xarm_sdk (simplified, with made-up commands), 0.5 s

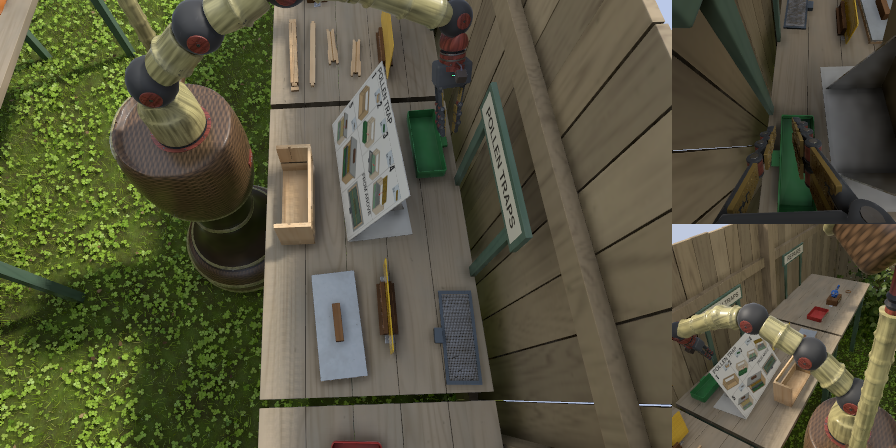R 818 -49 1023, 7 -48 -87, -99 -13 -1, 26. Base. Camera 536 -747 1990, -3 39 -92, 100 -1 -4
arm.set_servo_cartesian([818.1, -49.0, 1023.2, -179.3, -29.0, -82.6])
arm.set_gripper_position(168)
base.move(0.0, 0.0, 0.0)

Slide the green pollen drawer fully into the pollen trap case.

arm.set_servo_cartesian([832.5, -46.5, 934.8, -180.5, -27.4, -86.6])
base.move(0.0, -0.1, 0.0)
